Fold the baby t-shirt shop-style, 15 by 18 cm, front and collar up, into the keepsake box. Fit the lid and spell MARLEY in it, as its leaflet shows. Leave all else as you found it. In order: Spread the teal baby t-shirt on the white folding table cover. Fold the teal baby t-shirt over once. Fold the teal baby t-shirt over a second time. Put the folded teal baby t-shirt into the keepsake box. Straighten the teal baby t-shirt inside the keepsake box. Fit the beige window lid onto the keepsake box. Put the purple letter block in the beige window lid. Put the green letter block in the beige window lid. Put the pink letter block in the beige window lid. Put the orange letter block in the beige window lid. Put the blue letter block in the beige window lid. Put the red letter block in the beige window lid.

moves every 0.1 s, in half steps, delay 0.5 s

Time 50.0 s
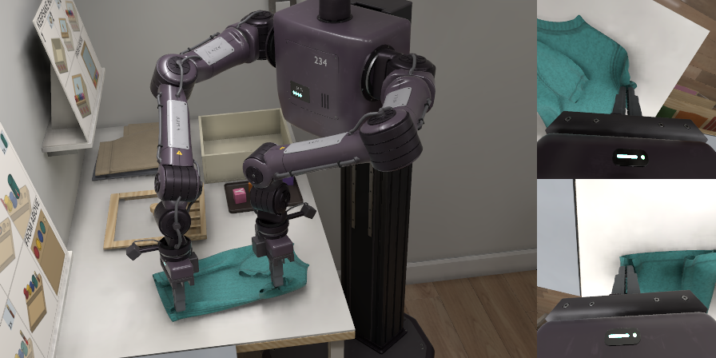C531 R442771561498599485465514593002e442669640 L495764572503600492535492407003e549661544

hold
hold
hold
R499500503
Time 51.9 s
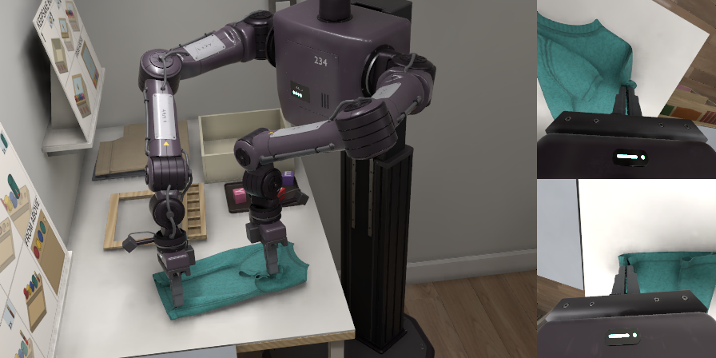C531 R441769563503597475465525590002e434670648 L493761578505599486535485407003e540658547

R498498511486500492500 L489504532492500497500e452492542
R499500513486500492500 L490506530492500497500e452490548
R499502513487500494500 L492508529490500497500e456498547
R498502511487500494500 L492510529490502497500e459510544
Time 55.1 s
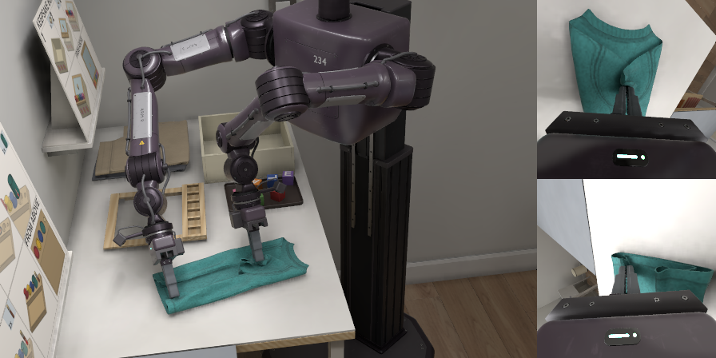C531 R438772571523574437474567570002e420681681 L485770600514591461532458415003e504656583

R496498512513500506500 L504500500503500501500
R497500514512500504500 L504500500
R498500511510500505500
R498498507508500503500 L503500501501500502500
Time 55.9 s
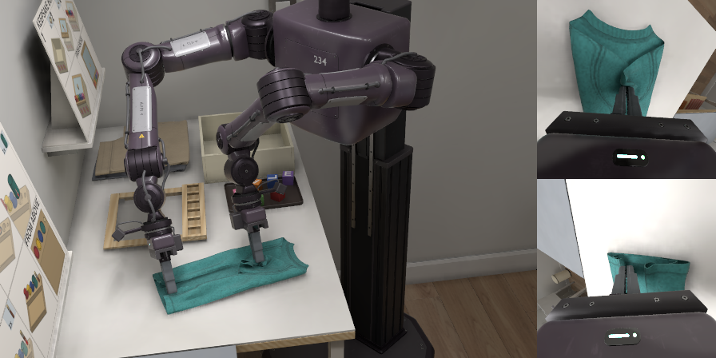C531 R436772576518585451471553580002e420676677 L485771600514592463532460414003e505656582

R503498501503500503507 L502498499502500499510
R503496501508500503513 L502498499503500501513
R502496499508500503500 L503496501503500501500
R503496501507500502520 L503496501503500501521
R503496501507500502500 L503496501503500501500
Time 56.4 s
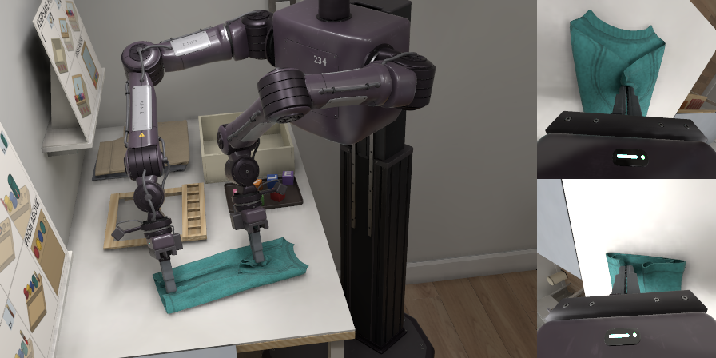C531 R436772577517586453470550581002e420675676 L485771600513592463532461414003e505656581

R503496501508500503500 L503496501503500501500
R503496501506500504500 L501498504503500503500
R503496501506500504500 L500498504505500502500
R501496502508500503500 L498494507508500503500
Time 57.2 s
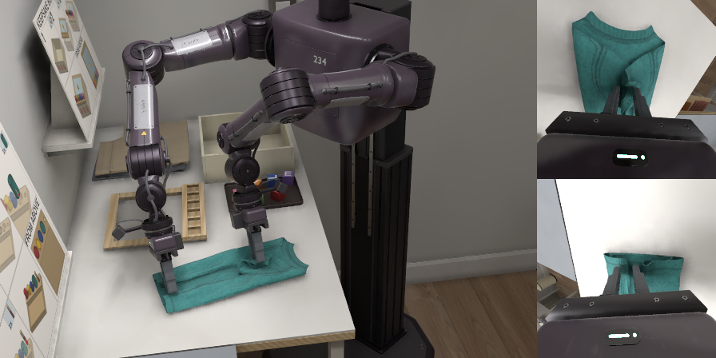C531 R436771577514591461469541585022e422673671 L485770600512594467532465412024e506655579

R500476504521500509500e523470453 L501478504517500506500
R501470508523500508500 L503474501518500508500
R499464509523500508500 L503468501518500508500
R501460508523500508500 L504464499517500506500
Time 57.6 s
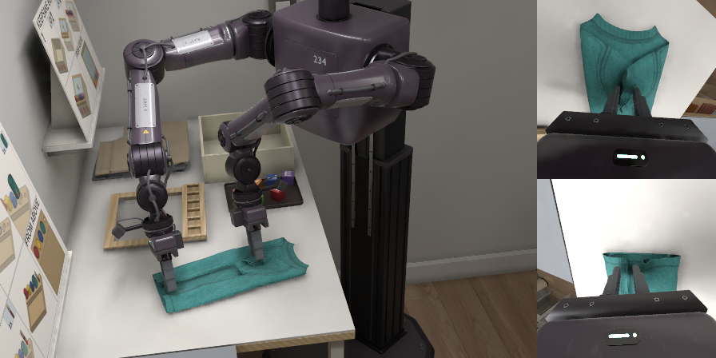C531 R436770578512594468468534588022e423671667 L484769602509596473533472410024e509654575

R499458509520500507500 L503464497517500506500
R501464508517500506500 L503470497515500505500
R500474506512500504500 L504476499510500505500
R500484504 L503486501
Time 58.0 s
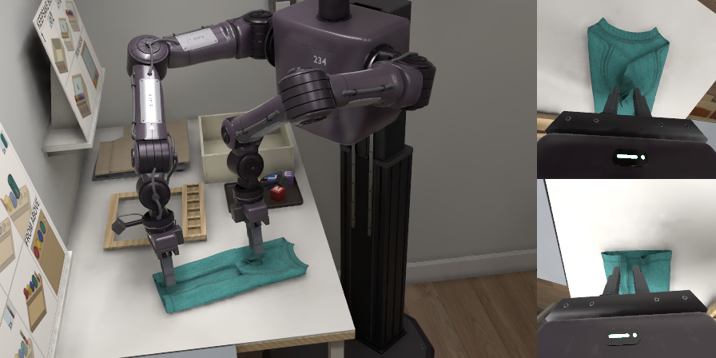C531 R435765579506598482466519592022e427665659 L484764602505599485534485407024e516650567

R500494504503500501500
hold
hold
hold
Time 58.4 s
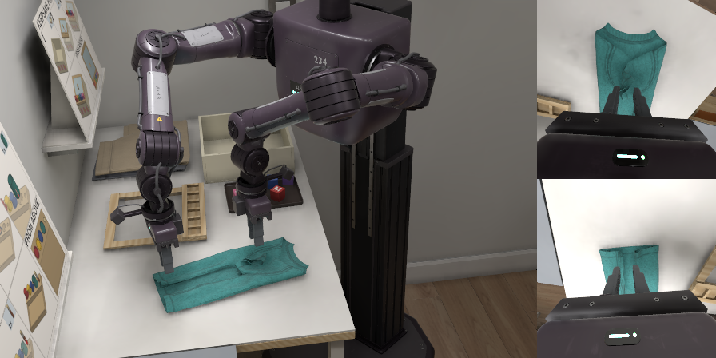C531 R435757580501600497466503594022e433659651 L484757601500600498535498406024e526646559

hold
L507502491
L512506482
L518512474e517500489
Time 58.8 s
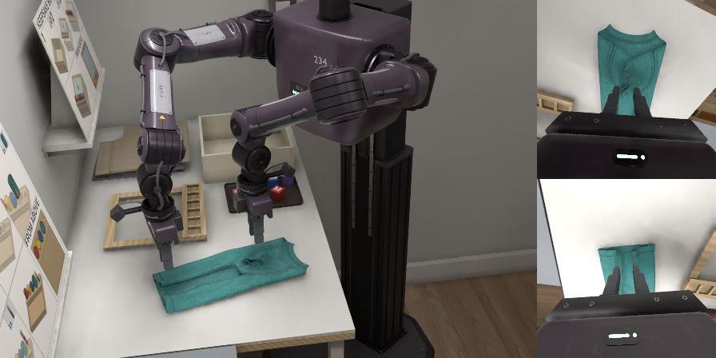C531 R434755581500600500466499594022e434658650 L484755602499600500535500406024e528646557

L520518469
L520520469
L518522474
L516526481
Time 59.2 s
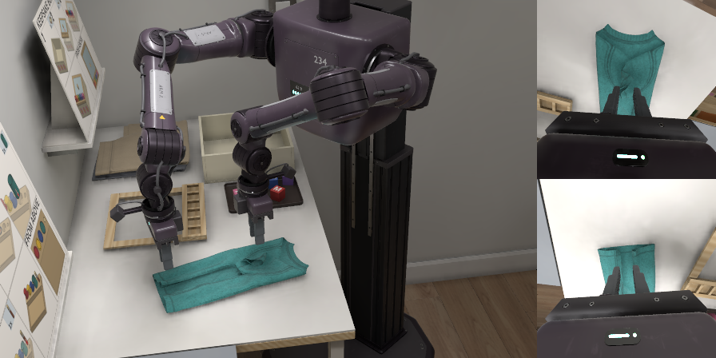C531 R435755581500600500466500594022e434658650 L485756600499600500535500406024e529646557

L512528487
L510530492
L507532495500500500500e499532492
L504528499e501536491
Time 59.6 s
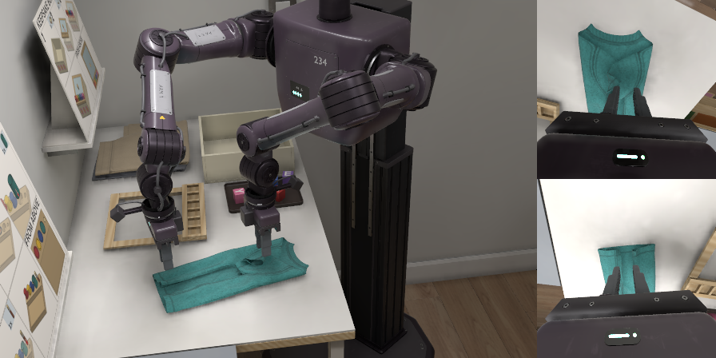C531 R435755580500600500466499594022e434658650 L489760593499600500535500406024e533647554

L502522499e500532494
R503498501 L501512504
L499502509
L496498517
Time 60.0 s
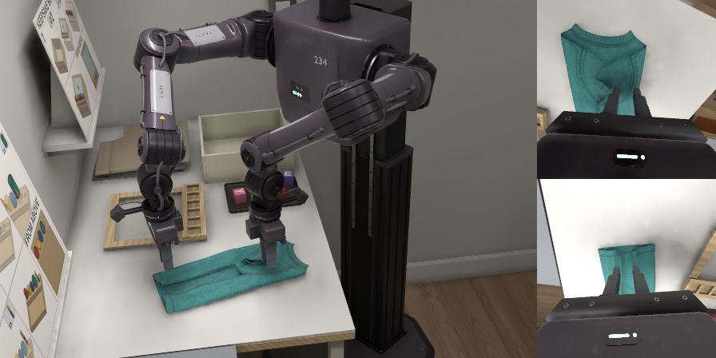C531 R435755580500600500466500594022e434658650 L491767590499600500534500406024e535650552

L495498519
L495498521
L495498521
L495500519
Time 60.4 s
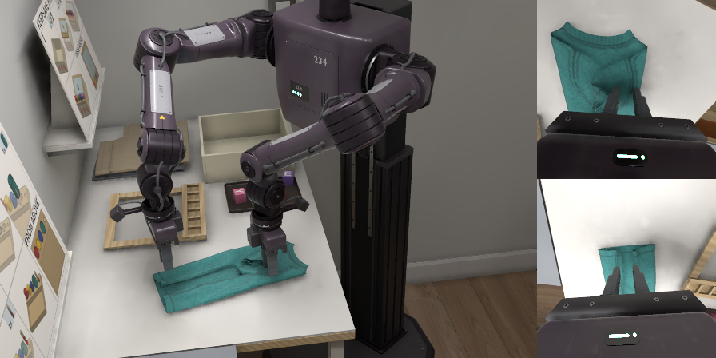C531 R435755580500600500466499594022e434658650 L491771590500600500535500406024e535656550

L495500519
L495498521
L495498519
L495498519
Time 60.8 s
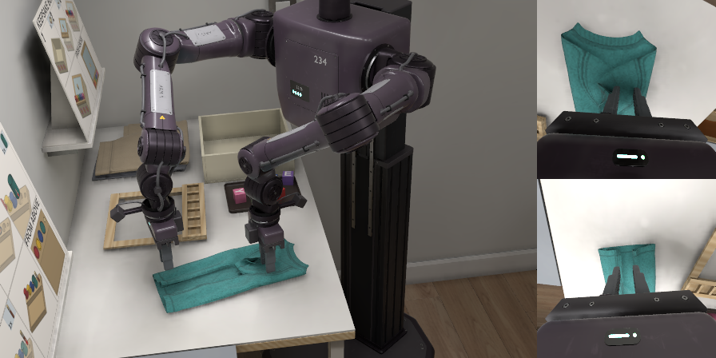C531 R435755580500600500466499594022e434658649 L490771594500600500535500406024e532657552

L495498521
L495500521
L494500524
L494500524
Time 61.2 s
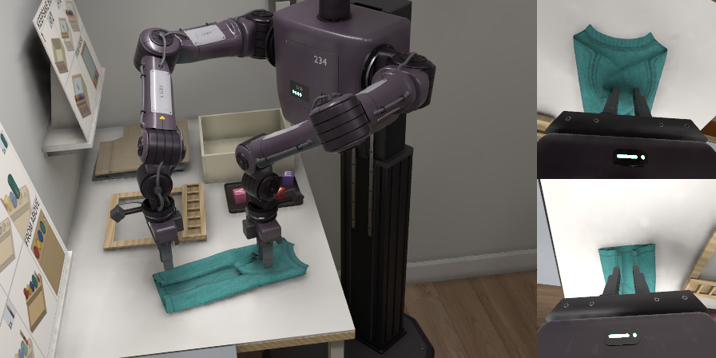C531 R435755580500600500466499594022e434658649 L488771598500600500535500406024e529658553

L495500521
L496500517
L497498514
L497496514
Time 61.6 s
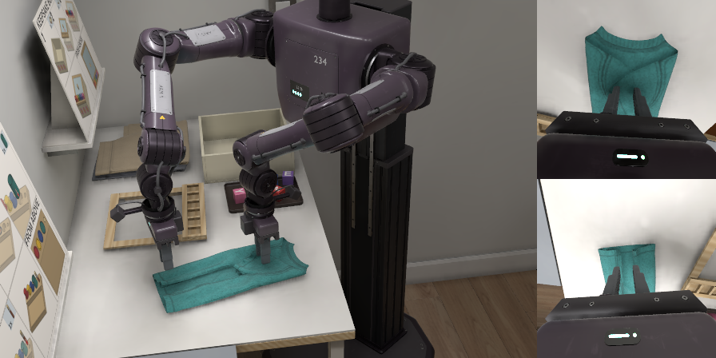C531 R435755580500600500466499594022e434658649 L487771603500600500534500406024e526659556

L498494511
L499488509
L500482506
L500478506
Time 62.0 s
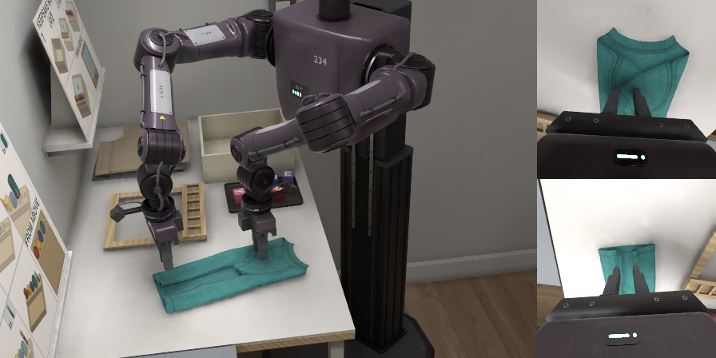C531 R435755580500600500466500594022e434658649 L486771607500600500535500406024e523660558

L500476504
L501480502
L501486502
L501492502
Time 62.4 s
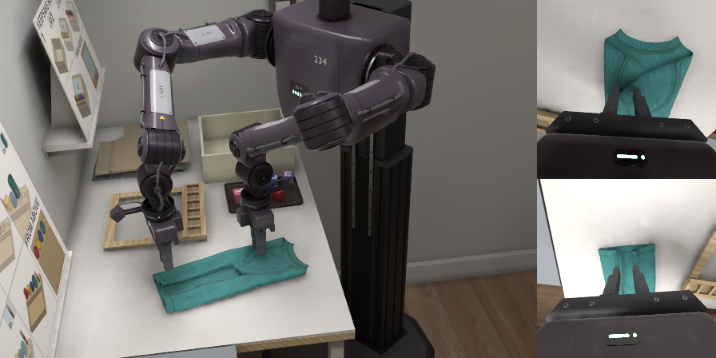C531 R435755580500600500466500594022e434658649 L485769609500600500535500406024e522659559

hold
L503498501
hold
hold
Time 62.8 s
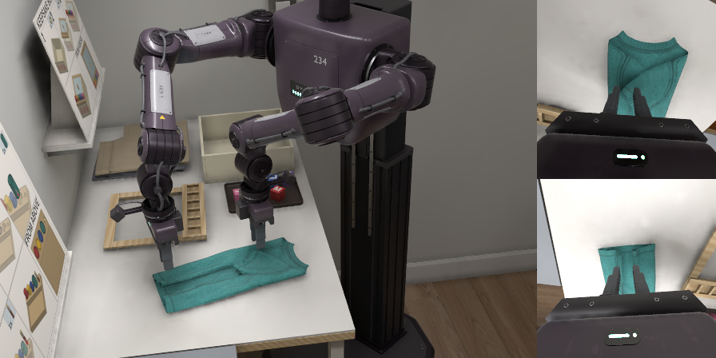C531 R435755580500600500466500594022e434658649 L485765609500600500534500406024e522657559

R501488502e503492497 L501488502e499486503
R501472502e503476497 L501472502e499470503
R503456501e501464497 L503458501e500460500
R503450503e501458497 L503452501e502456499
R503452503e503458497 L503452501e502458499
R501462502e502464495 L501460502e500464500
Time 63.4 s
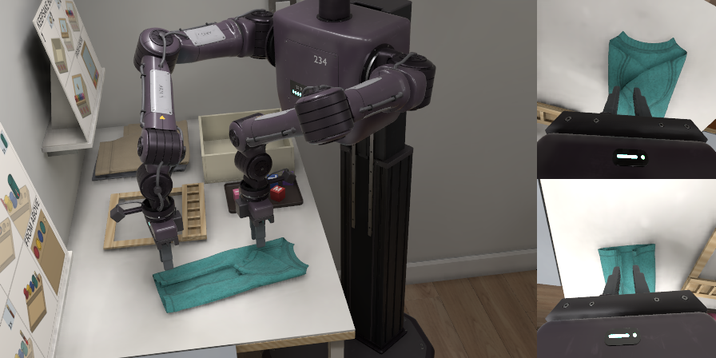C531 R435755580500600500466500594022e434658649 L485764610500600500535500406024e522656559

R500476500e504474494 L500476500e496474501
hold
hold
R503498503 L503498501
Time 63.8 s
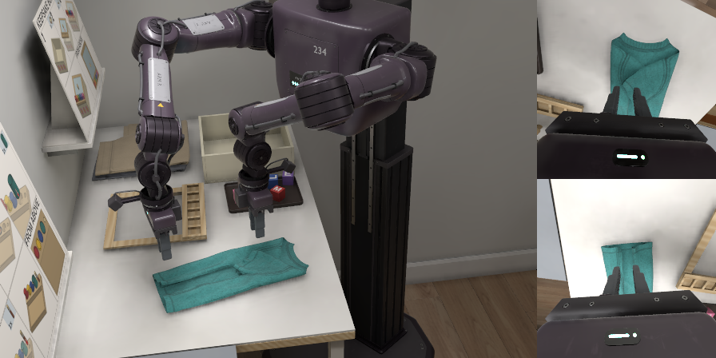C531 R435747580500600500466500594022e434650650 L485756609500600500534500406024e522648559

hold
hold
B500502497
B501510485
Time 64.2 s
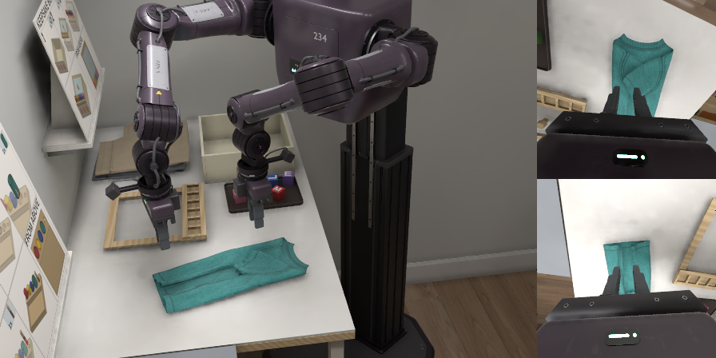C531 R434742580500600500466500594022e434644649 L484751609500600500535500406024e522642559

B504520468
B506530453
L505500496 B508538442
B509542435
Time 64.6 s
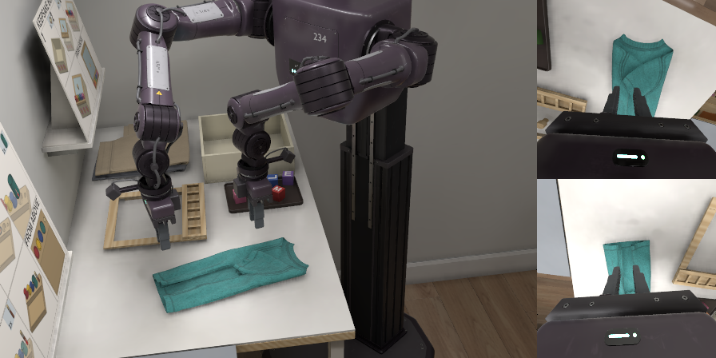C531 R435742580500600500466500594022e434644650 L485751609500600500535500406024e522642559

B509542434
B508538439
R500498504 B507532449
B505524462
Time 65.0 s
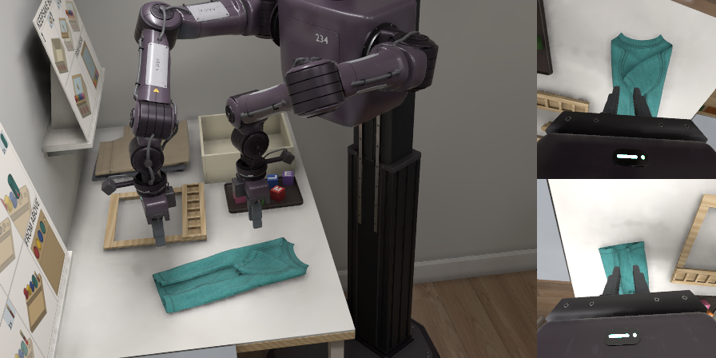C531 R431742584500600500474500597022e438644652 L484750609500600500526500404024e517642555

B502514478
hold
hold
hold
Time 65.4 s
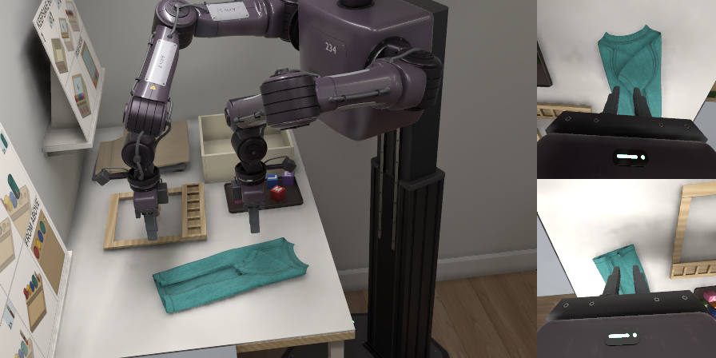C531 R427742591500600501493499600022e446644658 L483751605500600500507500400024e505642546

hold
hold
hold
hold
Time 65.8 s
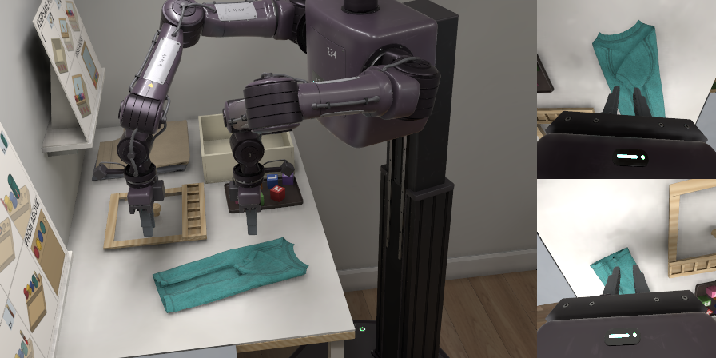C531 R425742594500600501501499600022e449644659 L482751603500600501499500400024e500642544

hold
hold
hold
R503500501500504500500 L500498494500494500500
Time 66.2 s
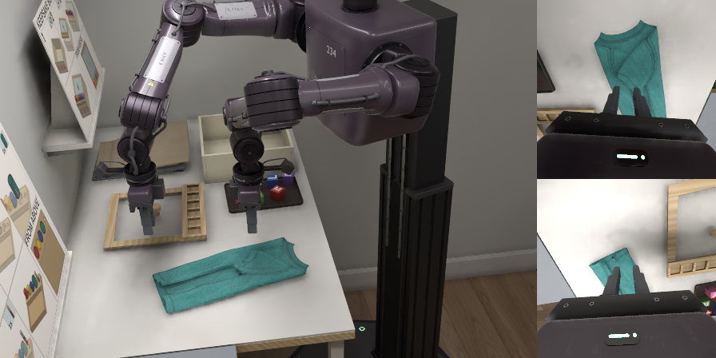C531 R425742595500600500501500600022e449644659 L482751604500600500499500400024e500642544

R503502501500510500500 L496498484500488500503
R504504500499514498500 L494496479500484500500
R504506500499516498503 L493496477500480500505
R504508500499520498500 L489496472500476500500
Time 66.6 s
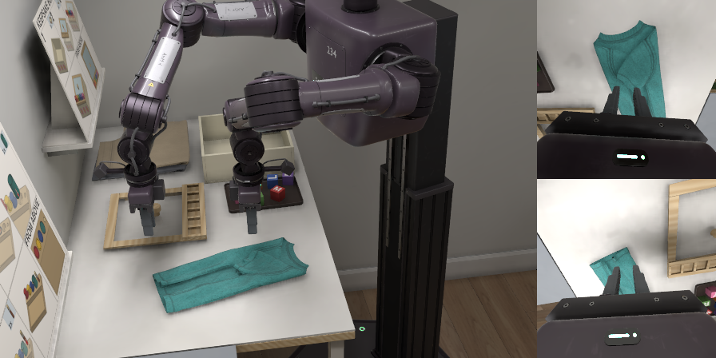C531 R425742594500600500501500600022e449644659 L482751604500600500499500400024e500642544

R503510501499522498504 L488496468500474500503
R503510501499524498500 L484496465500470500500
R504512500501528497500 L484496463500468500503
R504512500501530497500 L481496462500464500500
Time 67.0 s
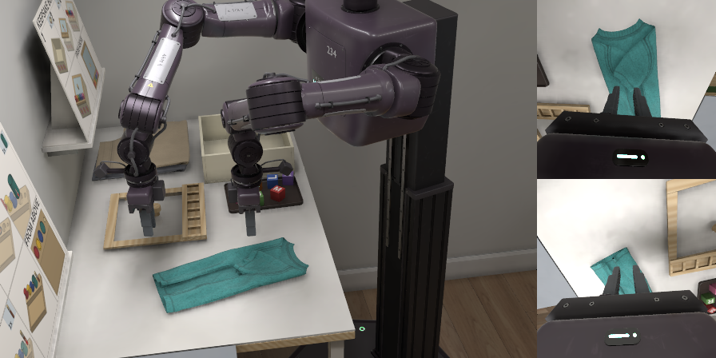C531 R425742594501600500507500600022e449645659 L481750601500600500507500400024e501642542

R504514500499532498504 L479498461498462501503
R505516502499534498500 L477498462498462501500
R503516503499532498500 L476498466500460500500
R504516500499532496500 L475498469500460500500
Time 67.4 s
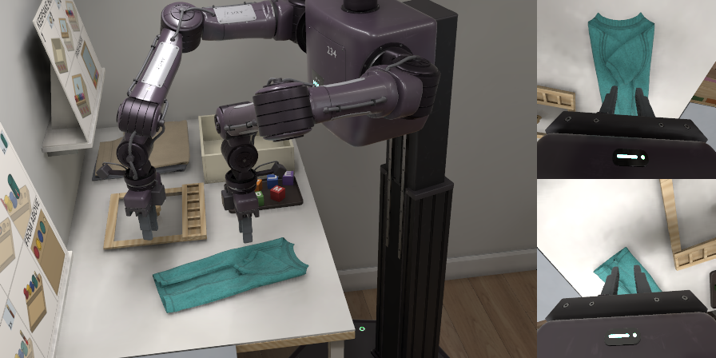C531 R426745594502600500523500597026e448648660 L478750594500600500527501404032e504643536

R504514499499532496504 L474498471500462500500e503502497
R503516501501532497500 L473500474501462497500
R503516501499532498500 L472500477501460497503
R504518500499534498500 L472502478501460497500
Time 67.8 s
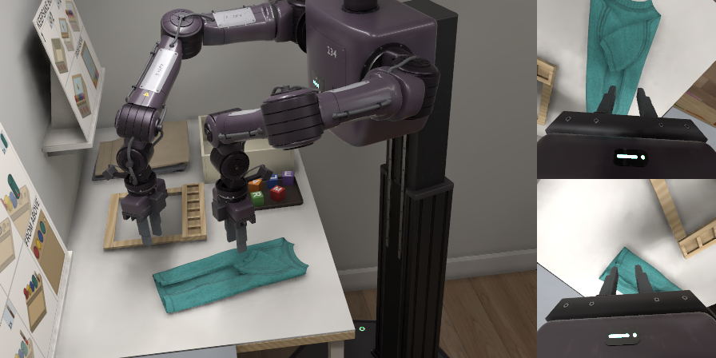C531 R426748594504600499546499589030e448652660 L473749586500600500553500415038e508644532

R504518500499534498504 L472504478502462499500
R506518500499532496500 L471506479504462499500
R504518500499532496500 L471508479503460497500
R502518499501532497500 L471510479501462497500
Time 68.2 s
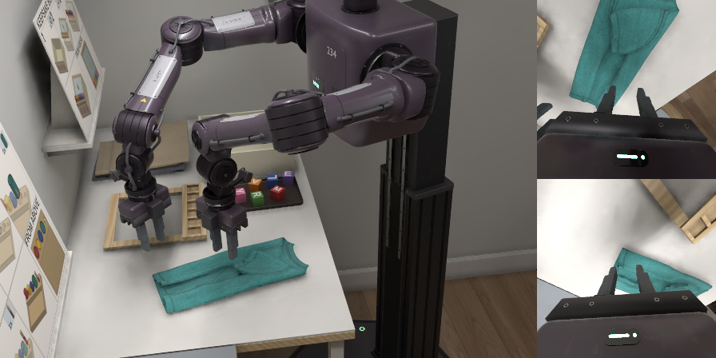C531 R426752594506600498566498575034e448656660 L467749579501600501576500435038e509645530

R502518499501530497500 L469512482502462499500
R504520500499522498500 L468514483504460499500
R504520500499512498503 L468516483504460499500
R504520499499506498500 L468518484502462499500
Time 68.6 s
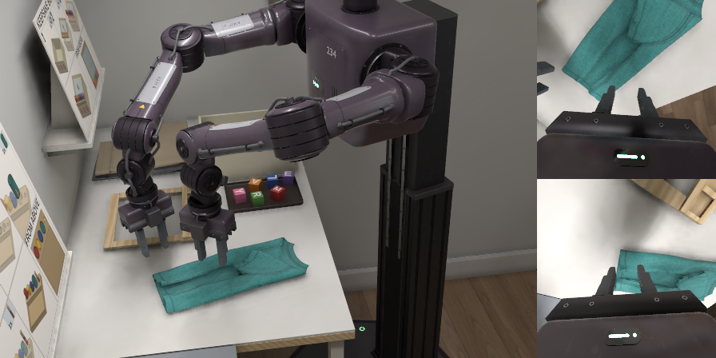C531 R427756593507600495583497556038e448661661 L460750574502600503592499460041e509648529

R506520498 L467520487501462497500
R504520499 L468522489501464497500
R504520499502500499500 L471522492502466499500e481520524
R504518499 L474520495502472499500
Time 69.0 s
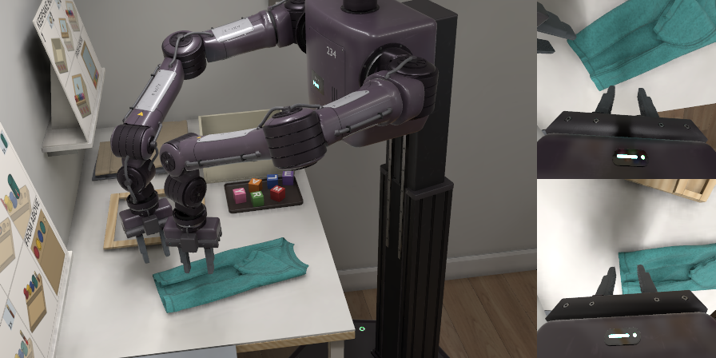C531 R427761593508600494593495537038e448665661 L453753570503600506599498489041e508653530

R504514499 L477522496502478499500
R504514499499498498500 L480530503501488497500
R504512499 L482538514501496497500
R503510501500500500500 L483540517
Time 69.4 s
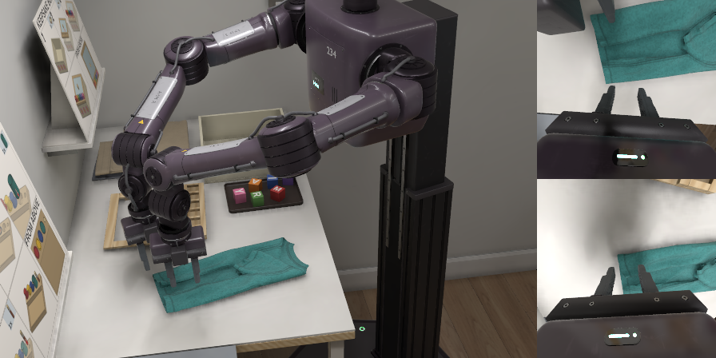C531 R427766592509599494594494534041e449668660 L445758566503600508598496518041e505658534

R503506501 L486534514500500500500
L495518508
L501504504500500500500
hold
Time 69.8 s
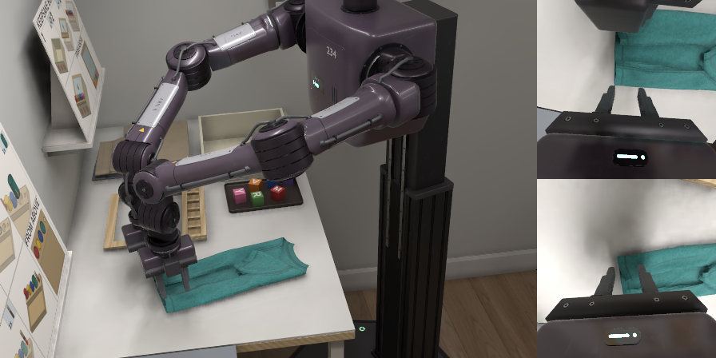C531 R427769591510599494594493535041e451670657 L439764566503599510594494534041e502662539

R503498501
hold
hold
R503498503
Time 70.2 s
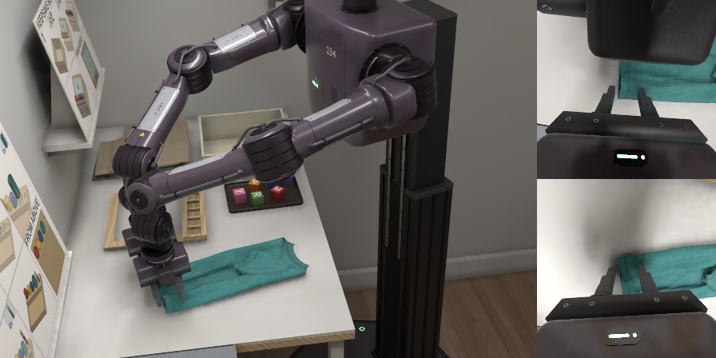C531 R427771591510599494594492534041e452671656 L436771569504599511594492534041e499668546

R504498505
hold
hold
hold
R501502504 L503500501
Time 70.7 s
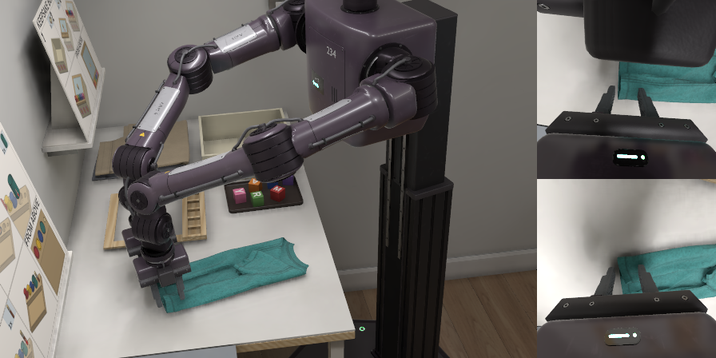C531 R427771591510599494594493535041e452671655 L436771569504599511594492534041e498668547

R503504503 L504502500
R503506503 L504506500
R503506501 L504508500
R504508500 L505508502
R505508502 L505508502
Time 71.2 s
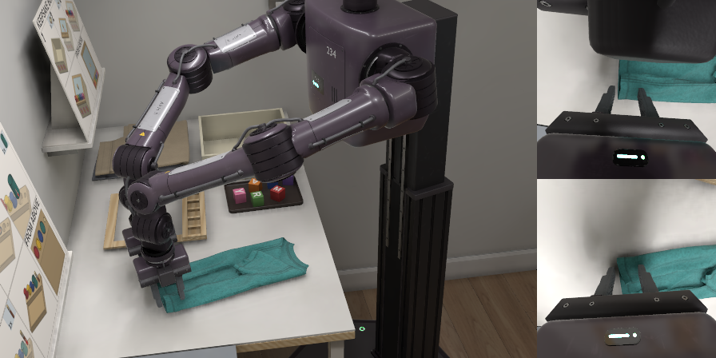C531 R428771591510599494594493534041e451671656 L436771568504599511594492535041e499668547

R505508502 L504508500
R503508503 L504506500
R503506503 L505506502
R503504503 L505504502
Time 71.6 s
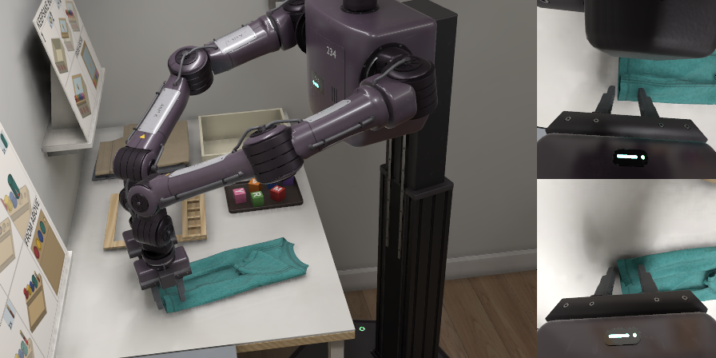C531 R427773591510599494594493535041e452672656 L436773569504599511594492535041e498669547

hold
hold
hold
R503502503500500500495 L504502500500500500495
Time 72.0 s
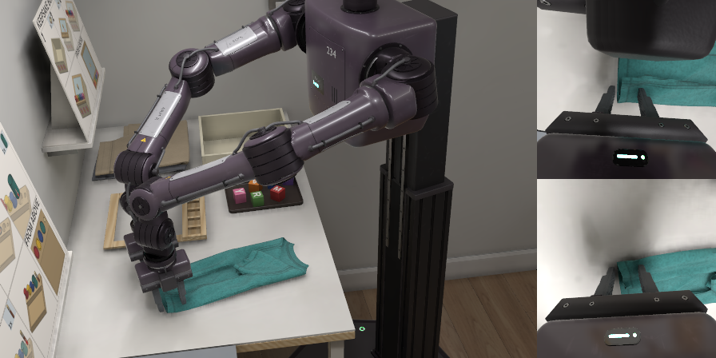C531 R428775592510599494594493534041e452673655 L436775569504599511594492535041e498670548

hold
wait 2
R503502501500500500496 L504500500499500498496
R505502502 L507500502501500497500
R506502504502500499496 L507500502501500497496
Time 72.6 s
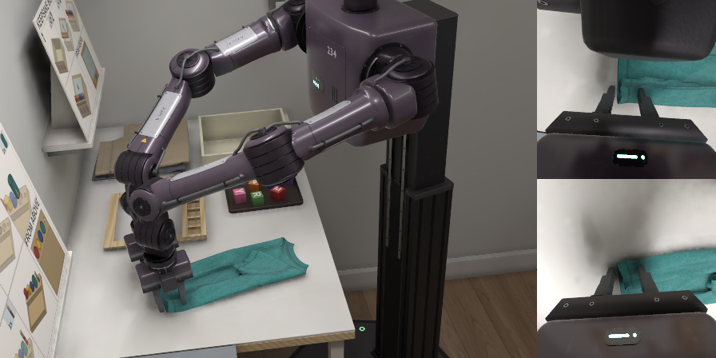C531 R428775592510599494594493535041e453673655 L437775569504599511594493534040e498670548

R506502504501500497500 L508500503
R506502504499500498495e503498490 L510500503499500498496
R508502505 L510500503501500497500
R508502505502500499496 L507500502501500497496
